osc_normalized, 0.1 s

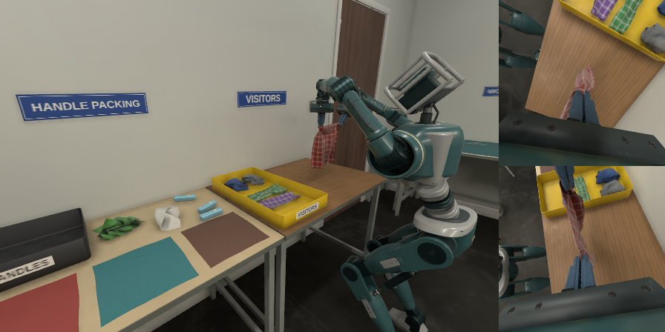R 459 -98 1111, 5 57 -82, 100 -3 4, 2. L 468 76 1118, -1 1 -100, 98 21 -1, 2. Base. Camera -260 1133 1287, 76 -58 -30, -62 -79 -2

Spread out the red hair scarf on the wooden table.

[0.072, -0.002, -0.003, -0.007, -0.006, -0.005, 0.99, 0.072, -0.004, -0.009, -0.002, 0.002, -0.007, 1.00, 0.000, 0.000, 0.000]
